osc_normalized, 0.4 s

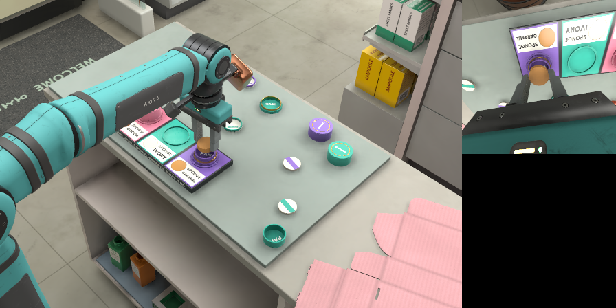R 560 31 84, 0 0 -100, 0 100 0, 38. Base. Camera -144 -603 1014, 55 44 -72, 64 -77 2

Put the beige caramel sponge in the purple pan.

[0.000, -0.003, -0.032, 0.000, 0.000, 0.000, 0.36, 0.000, 0.000, 0.000]
